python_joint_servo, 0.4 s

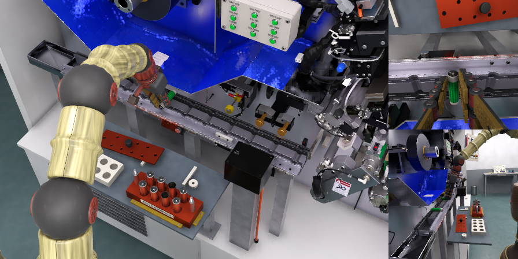R joints -39 30 29 70 -14 33 33, 644 456 187, 32 9 -94, -29 96 0, 20. Torso joints 260. Base. Camera -29 -457 1428, 42 47 -78, 73 -68 -2
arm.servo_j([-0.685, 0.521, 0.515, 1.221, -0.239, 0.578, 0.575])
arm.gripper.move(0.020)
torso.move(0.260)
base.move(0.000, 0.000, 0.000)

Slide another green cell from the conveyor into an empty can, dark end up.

arm.servo_j([-0.692, 0.463, 0.523, 1.265, -0.244, 0.582, 0.585])
arm.gripper.move(0.000)
